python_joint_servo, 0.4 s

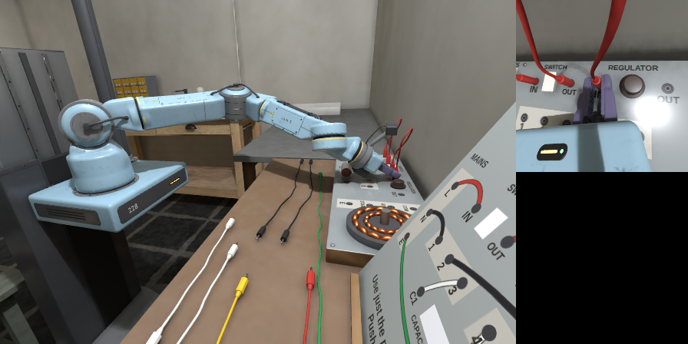R joints -46 87 -73 77 -24 -48 -65, 820 180 49, 84 18 -52, 21 -98 -1, 11. Torso joints 508. Base. Camera 693 -494 304, -31 88 -35, 95 31 -7
arm.servo_j([-0.804, 1.519, -1.279, 1.346, -0.419, -0.837, -1.131])
arm.gripper.move(0.011)
torso.move(0.508)
base.move(0.000, 0.000, 0.000)

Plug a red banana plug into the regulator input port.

arm.servo_j([-0.805, 1.518, -1.280, 1.346, -0.419, -0.837, -1.131])
arm.gripper.move(0.021)
